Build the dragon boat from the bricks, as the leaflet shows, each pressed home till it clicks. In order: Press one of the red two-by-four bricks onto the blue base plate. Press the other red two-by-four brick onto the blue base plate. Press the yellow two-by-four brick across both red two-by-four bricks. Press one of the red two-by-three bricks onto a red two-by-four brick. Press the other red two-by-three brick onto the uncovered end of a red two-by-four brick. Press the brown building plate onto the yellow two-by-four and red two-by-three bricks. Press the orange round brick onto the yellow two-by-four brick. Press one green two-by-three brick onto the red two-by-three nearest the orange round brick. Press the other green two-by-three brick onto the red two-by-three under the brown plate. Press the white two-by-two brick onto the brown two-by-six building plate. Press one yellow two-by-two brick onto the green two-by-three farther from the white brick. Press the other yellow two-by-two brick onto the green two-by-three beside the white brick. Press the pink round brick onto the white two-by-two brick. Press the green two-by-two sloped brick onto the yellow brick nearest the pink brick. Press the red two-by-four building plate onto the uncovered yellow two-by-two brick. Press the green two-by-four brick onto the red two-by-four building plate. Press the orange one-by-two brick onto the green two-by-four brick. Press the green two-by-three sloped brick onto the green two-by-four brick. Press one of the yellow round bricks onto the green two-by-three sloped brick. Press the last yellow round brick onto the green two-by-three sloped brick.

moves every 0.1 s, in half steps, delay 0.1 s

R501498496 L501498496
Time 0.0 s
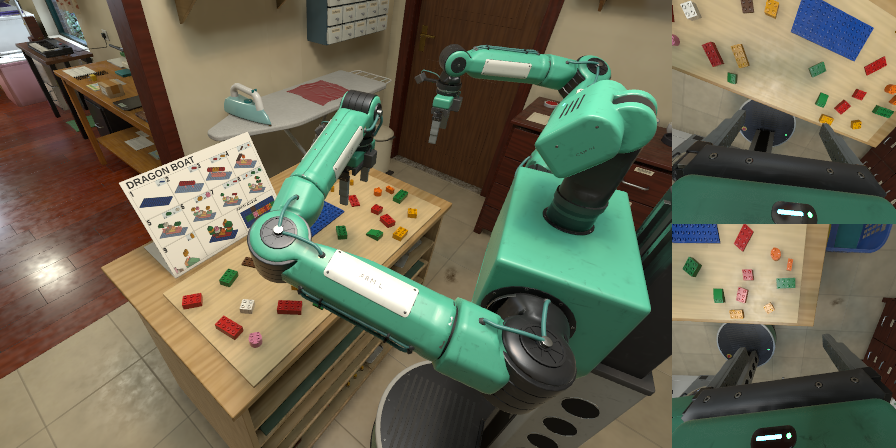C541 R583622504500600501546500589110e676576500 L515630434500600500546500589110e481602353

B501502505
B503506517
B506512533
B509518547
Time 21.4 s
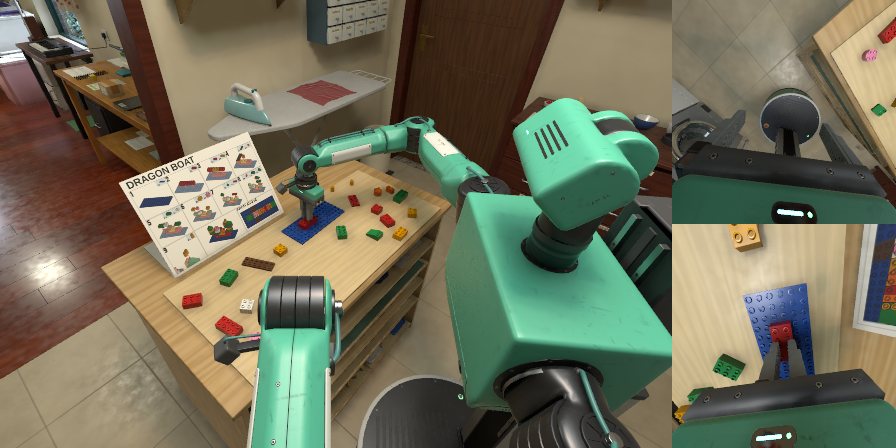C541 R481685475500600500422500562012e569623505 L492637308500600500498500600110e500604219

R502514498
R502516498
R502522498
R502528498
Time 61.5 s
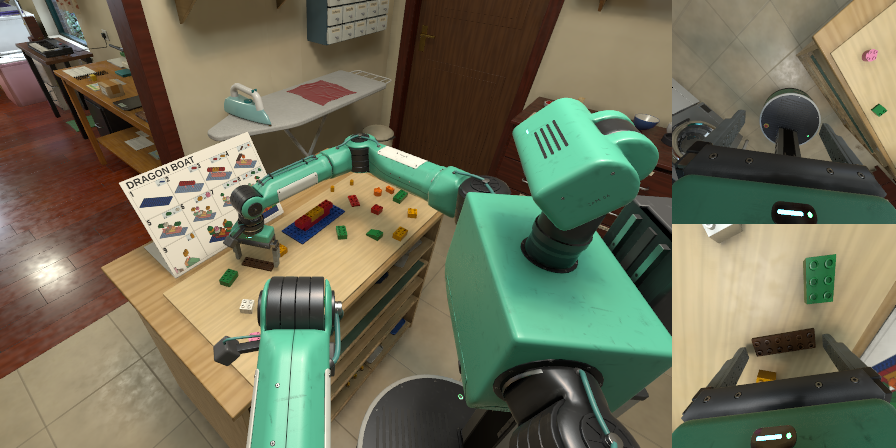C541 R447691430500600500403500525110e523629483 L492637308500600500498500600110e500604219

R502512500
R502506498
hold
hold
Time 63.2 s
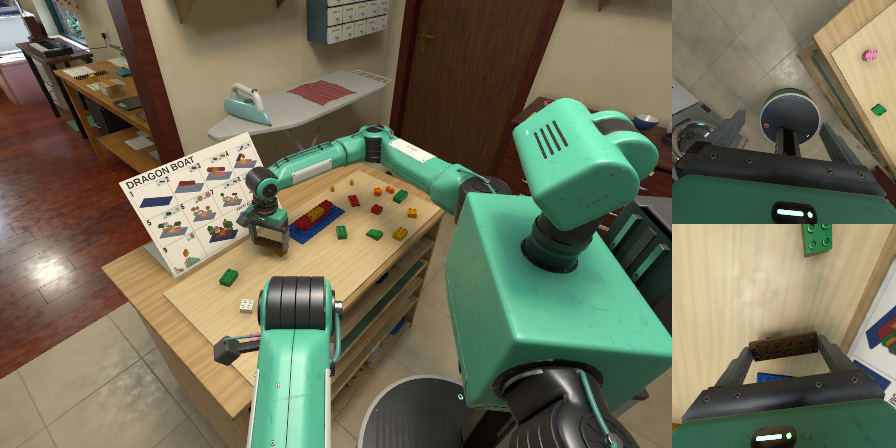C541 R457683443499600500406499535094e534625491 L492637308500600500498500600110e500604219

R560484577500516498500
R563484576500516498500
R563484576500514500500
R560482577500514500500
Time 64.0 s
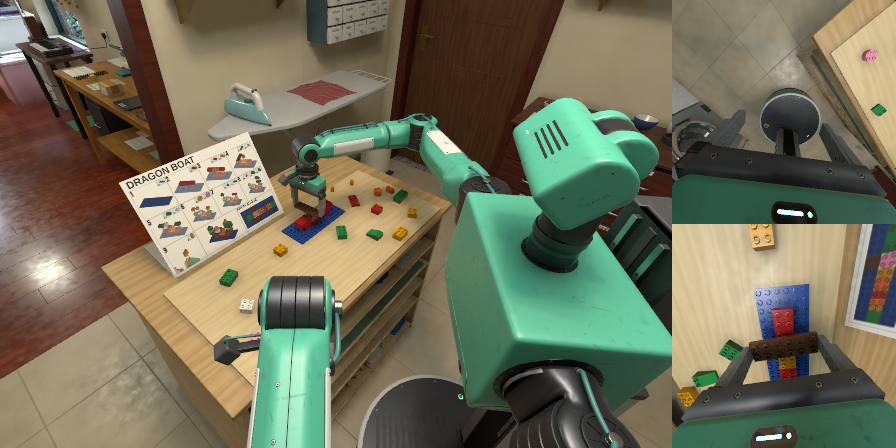C541 R484677478500600500418500557094e571621505 L492637308500600500498500600110e500604219

R546500556502512500500
R528514534
R512524513500504500500
R502522500500502500500
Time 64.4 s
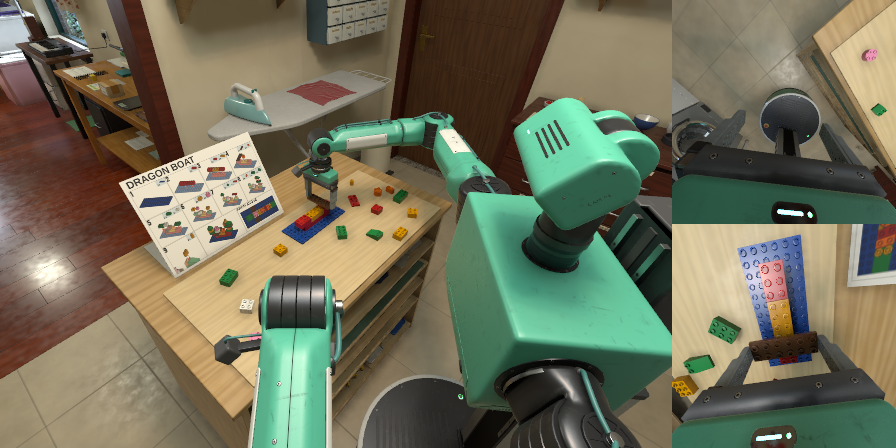C541 R492679488500600500422500562094e583620507 L492637308500600500498500600110e500604219

R500516498
R500510498
R502506498
hold
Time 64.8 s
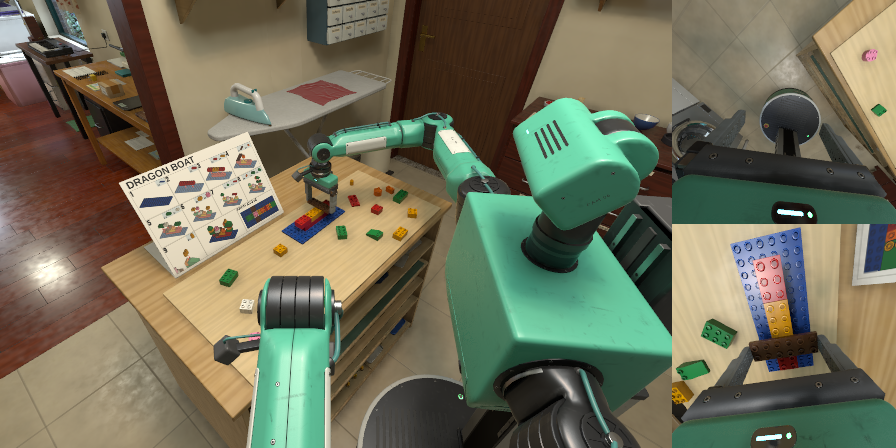C541 R492682488500600500422500563094e583621507 L492637308500600500498500600110e500604219

hold
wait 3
R502510498
R502520498
R502520498
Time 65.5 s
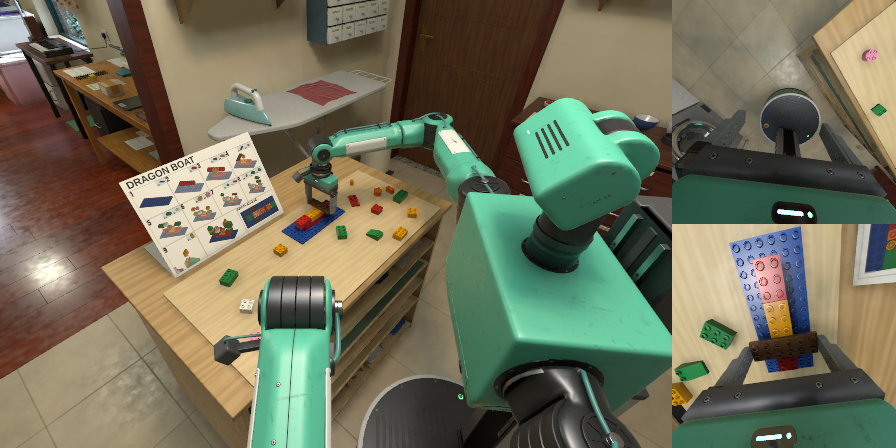C541 R492683488499600500422499563095e583621507 L492637308500600500498500600110e500604219

hold
hold
hold
R502508498
R502502498500500500514
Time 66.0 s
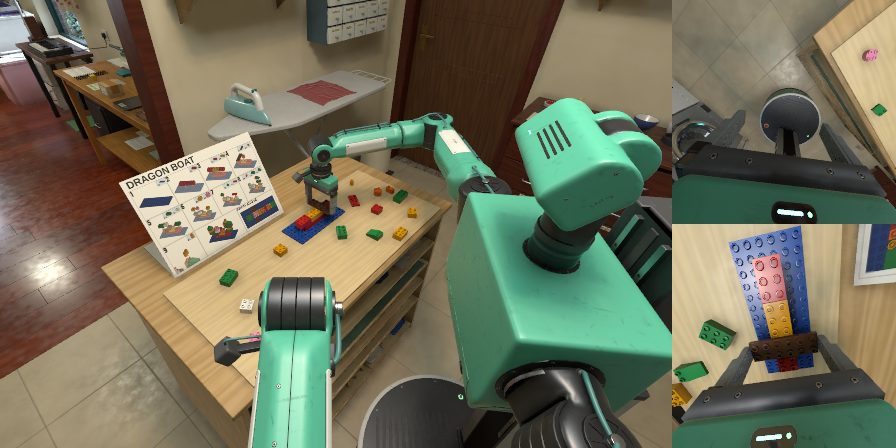C541 R492683488499600500422499563094e583621507 L492638308500600500498500600110e500604219

R502500498500500500513
hold
hold
R502494498
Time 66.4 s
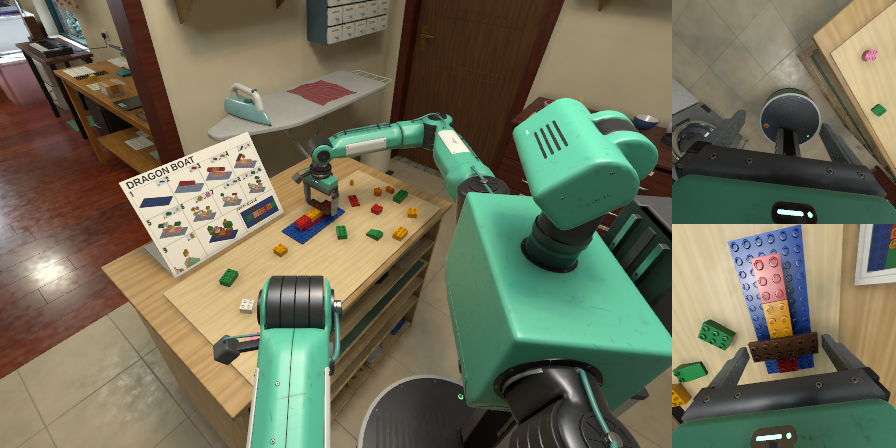C541 R492684488500600500422500563107e583621507 L492637308500600500498500600110e500604219

R502476498
R506460501500502500460
R529460518500506500460
R556470536500512500463
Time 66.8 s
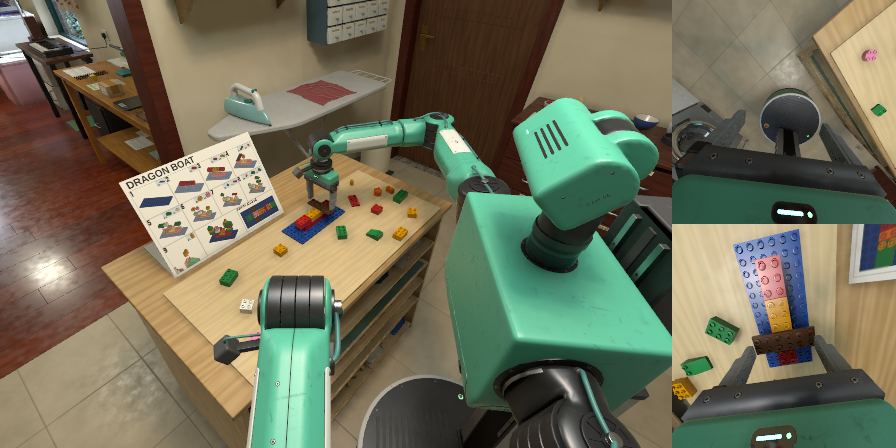C541 R493678489500600500423500564076e584620507 L492637308500600500498500600110e500604219

R572486547500516500500
R579502552500518500500
R581508555500518500500e577496491
R581508555500516500500e578500489
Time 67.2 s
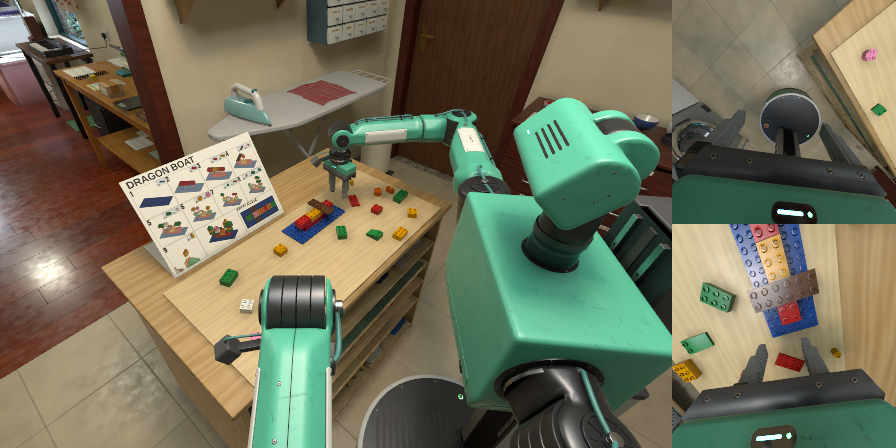C541 R509677500500600500432500573049e600618506 L492637308500600500498500600110e500604219

R579508554500516500500e574496484
R581508553500518500500e569492481
R583510553500518498500e563494480
R579508554500516498500e563494478
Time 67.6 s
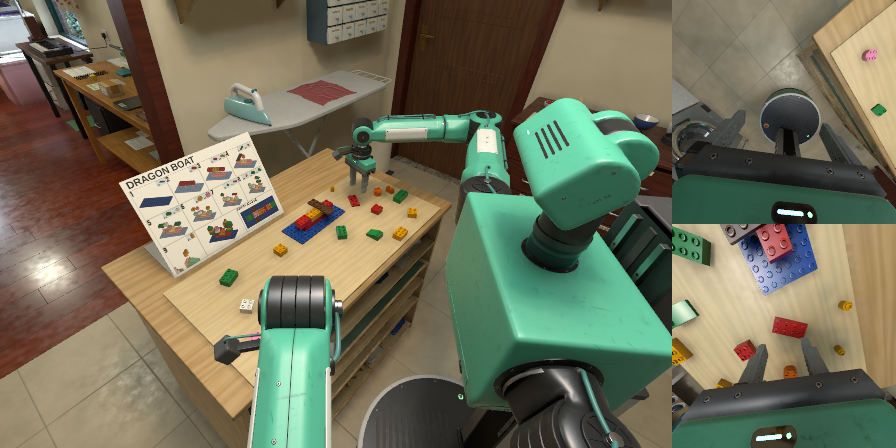C541 R527679512500600500442500581049e618617502 L492637308500600500498500600110e500604219

R579510554500516500500e558494477
R574514549502516500500e551496478
R553524533502512500500
R526530515500506500500
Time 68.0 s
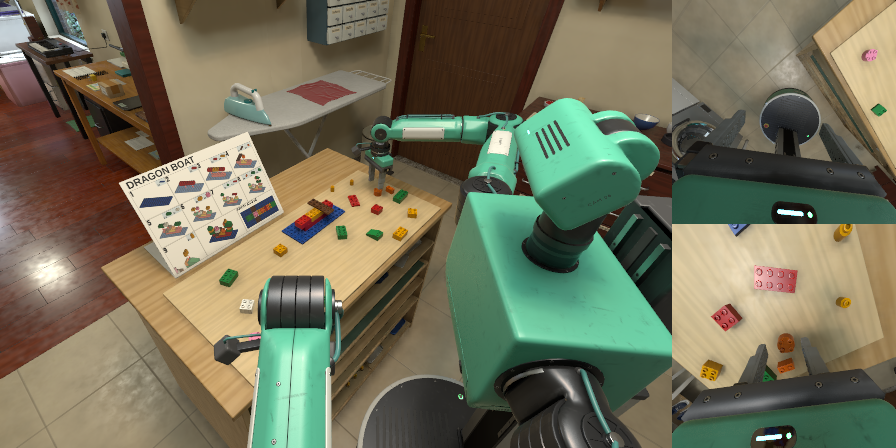C541 R543683524499600500452500588049e631616497 L492637308500600500498500600110e500604219

R509522506
R502508500
hold
hold
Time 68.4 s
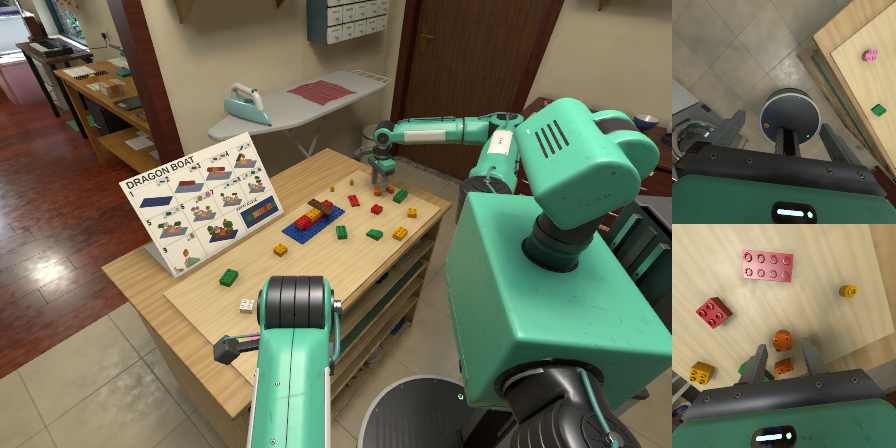C541 R545687525500600500454500589049e632615496 L492637308500600500498500600110e500604219

R503496496500502500500
hold
R500502498
R502510498
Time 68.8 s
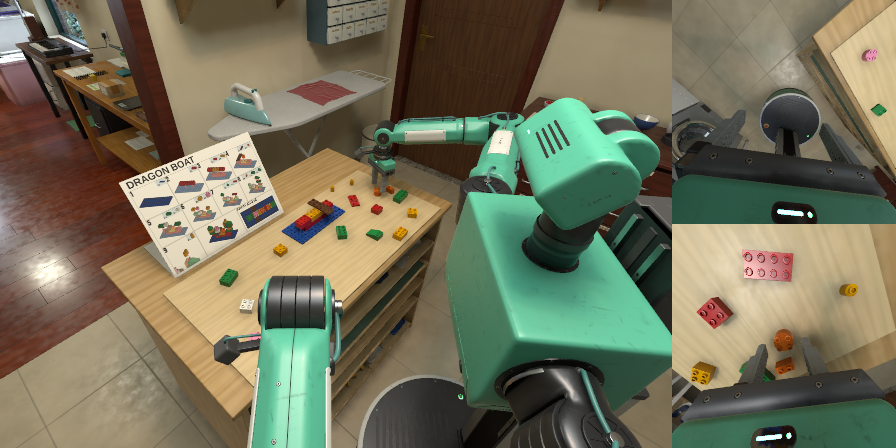C541 R545687525500600500454500589049e632615496 L492637308500600500498500600110e500604219

R505518497
R505524497
R503522496
R500512498
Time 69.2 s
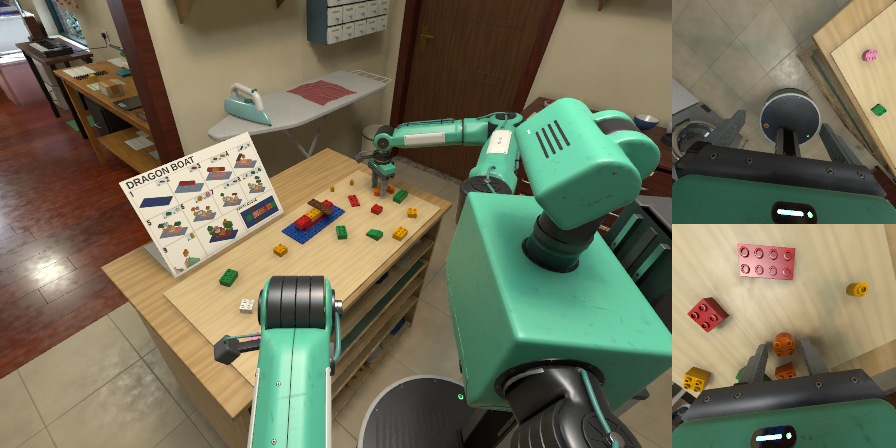C541 R546692525500600500454500589049e632615496 L492637308500600500498500600110e500604219

R500504498
hold
hold
R502498498502500500471
hold
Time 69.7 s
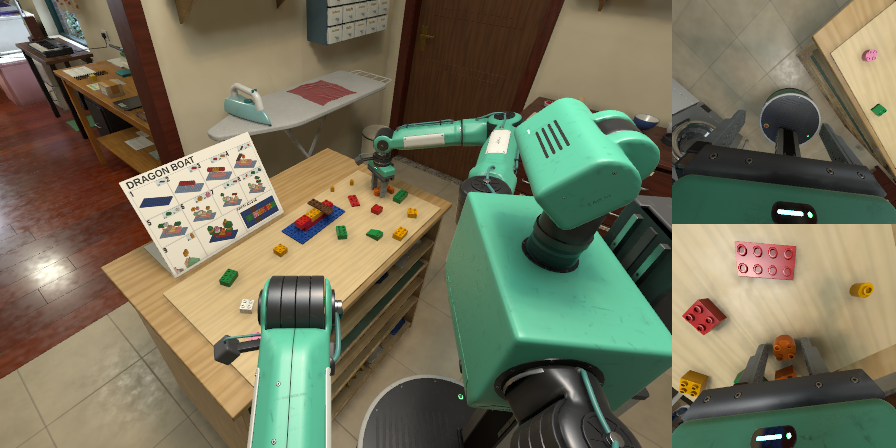C541 R546693525500600500454500589049e631615497 L492637308500600500498500600110e500604219

hold
hold
hold
hold
R495480493500498500500
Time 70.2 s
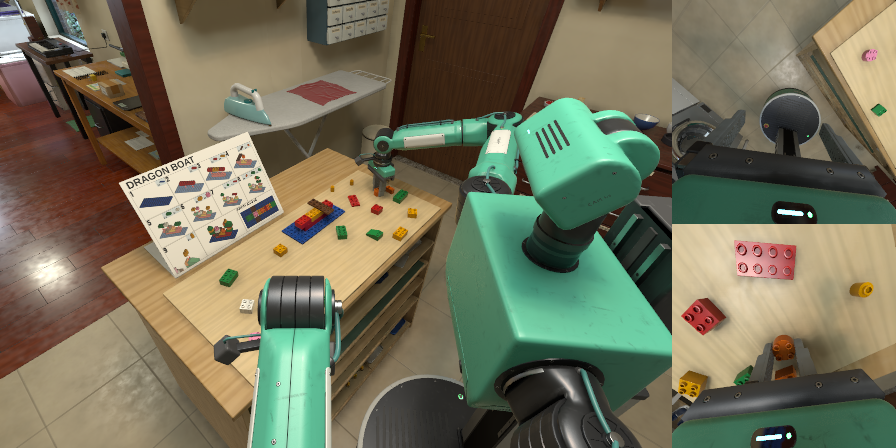C541 R546694525500600500454500589030e631615497 L492637308500600500498500600110e500604219

R487464485500496500500
R461464468500492500500
R437470449500486500500e457514520
R422476440500484500500
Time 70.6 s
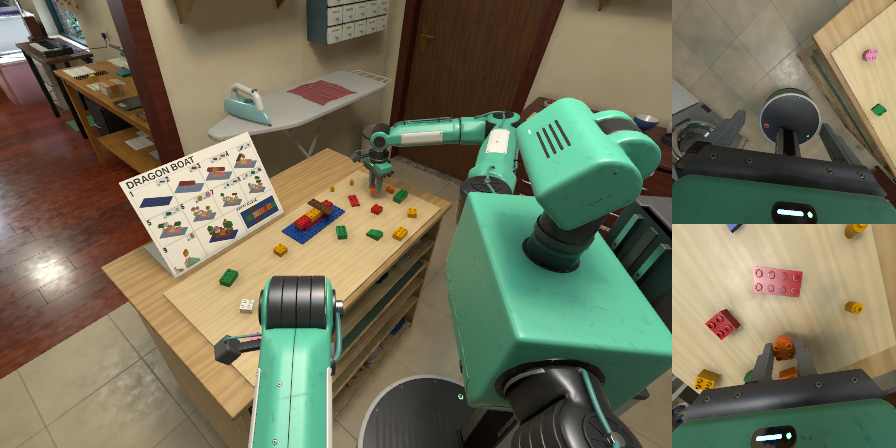C541 R539687520500600500450500587030e629615497 L492637308500600500498500600110e500604219

R422478440500486500500
R424478440500486500500
R424478440500486500500
R423478438500486500500
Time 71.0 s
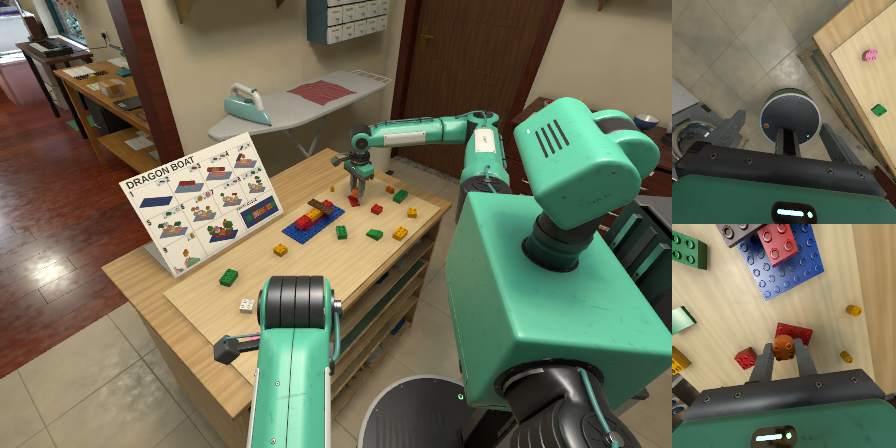C541 R522683507500600501440500580030e616617503 L492637308500600500498500600110e500604219

R423478438500484502500
R424478440500484502500
R424478440500486500500
R422478440500486500500
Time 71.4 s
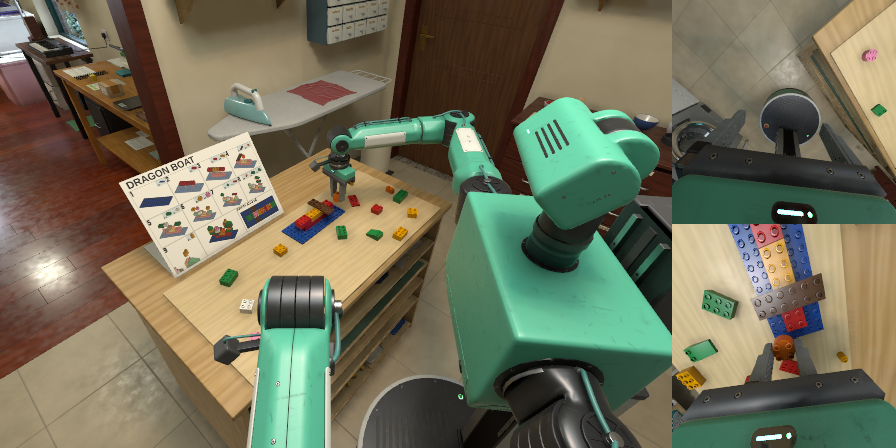C541 R504679494500600500432500573030e599618506 L492637308500600500498500600110e500604219

R424480440500486500500
R432488444500486502500
R444496454500488502500
R467512471500492500500
